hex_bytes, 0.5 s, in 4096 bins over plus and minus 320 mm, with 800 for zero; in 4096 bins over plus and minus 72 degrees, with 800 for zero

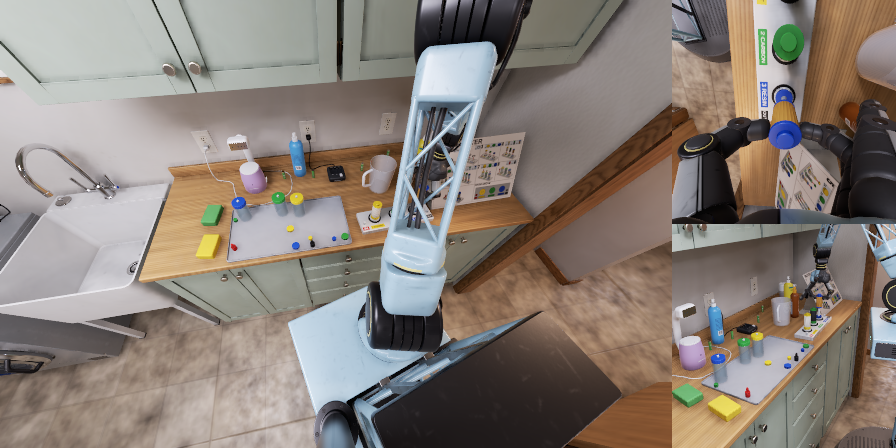R 361 677 653, 0 100 1, -23 -1 97, 32, tips 0 -28 158, 30 106 172, 0 28 160, -30 95 176. Camera 1733, 0 81 58, 100 0 0

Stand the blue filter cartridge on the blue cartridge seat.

8067FB9027F37FD801E24800800800800800800800800800800800800
